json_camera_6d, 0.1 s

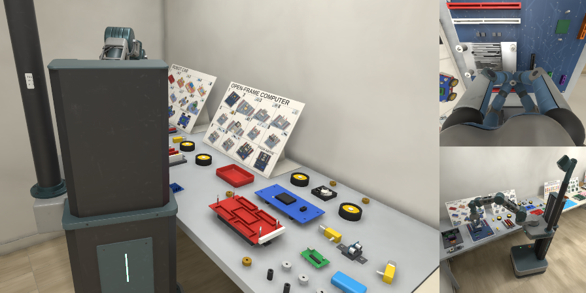R -388 -166 1571, -5 92 39, -99 -10 11, 8, tips 0 -12 157, 13 0 157, 0 15 157, -14 0 157. Base. Camera 558, 5 -92 -39
{"arm": {"position": [-0.388, -0.166, 1.571], "rotation": [-0.142, 0.377, -0.915, -0.989, -0.102, 0.111], "gripper": 0.008, "thumb": [0.000, -0.012, 0.157], "index": [0.013, 0.000, 0.157], "middle": [0.000, 0.015, 0.157], "ring": [-0.014, 0.000, 0.157]}, "base": [0.000, 0.000, 0.000]}

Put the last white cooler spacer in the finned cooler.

{"arm": {"position": [-0.388, -0.164, 1.572], "rotation": [-0.142, 0.377, -0.915, -0.988, -0.102, 0.112], "gripper": 0.000, "thumb": [0.000, -0.005, 0.154], "index": [-0.003, 0.000, 0.147], "middle": [0.000, 0.002, 0.150], "ring": [0.002, 0.001, 0.148]}, "base": [0.000, 0.000, 0.000]}
